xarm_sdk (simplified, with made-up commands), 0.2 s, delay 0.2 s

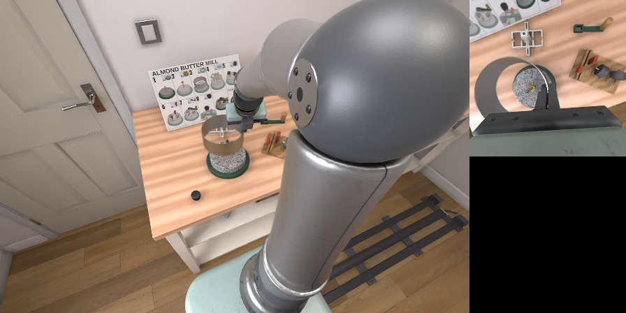R 457 -108 160, 32 -10 -94, -29 -96 0, 2. Camera 3 120 628, 58 -25 -77, -40 -92 0
arm.set_servo_cartesian([457.2, -107.5, 159.8, 179.7, -19.8, -16.5])
arm.set_gripper_position(12)

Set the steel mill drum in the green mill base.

arm.set_servo_cartesian([447.9, -118.7, 105.7, 180.0, -19.3, -16.3])
arm.set_gripper_position(0)
